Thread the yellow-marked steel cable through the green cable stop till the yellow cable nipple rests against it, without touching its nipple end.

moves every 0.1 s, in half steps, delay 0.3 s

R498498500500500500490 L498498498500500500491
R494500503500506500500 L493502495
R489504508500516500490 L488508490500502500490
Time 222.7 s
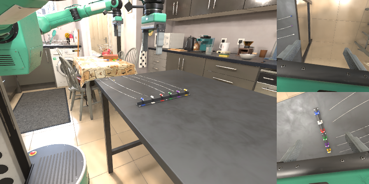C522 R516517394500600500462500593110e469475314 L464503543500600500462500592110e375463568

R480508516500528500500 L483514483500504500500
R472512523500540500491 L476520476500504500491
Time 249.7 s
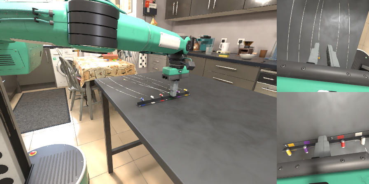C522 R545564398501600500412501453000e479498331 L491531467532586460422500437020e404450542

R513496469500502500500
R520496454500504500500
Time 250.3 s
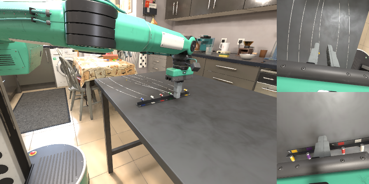C522 R549564390500600500411500454000e478498328 L491531467532586460422500437020e404450542

R530498393498510500500
R526500394498510498500
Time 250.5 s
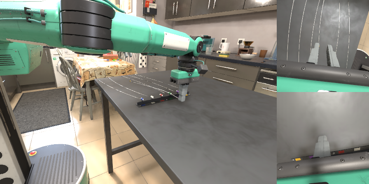C522 R553564380500600500409500457000e476499325 L491531467533586460422500437020e404450542

R522504391500510498500
R517508389500510500500
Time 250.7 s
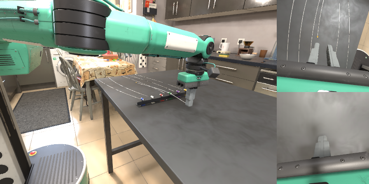C522 R557564368500600500408500461000e475498322 L491531467533586460422500437020e404450542

R511508388500510500500
R507508389500510498500
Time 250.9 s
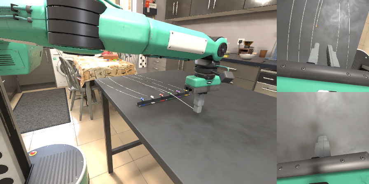C522 R560565356500600500406500465000e473498319 L491531467533586460422500437020e404450542

R504506392498510498500
R499502401498510500500
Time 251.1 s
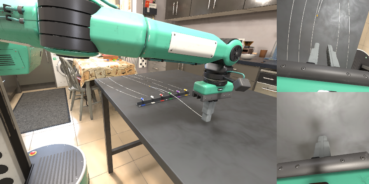C522 R562566344500600500405500468000e472499316 L491531467533586460422500437020e404450542

R497498415500508500500
R498498429500506498500
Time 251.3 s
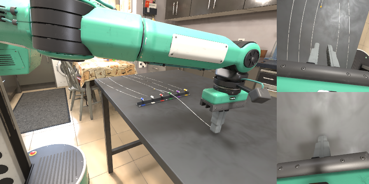C522 R563568331500600500404500472000e471500314 L491531467533586460422500437020e404450542

R500498451
R501496469
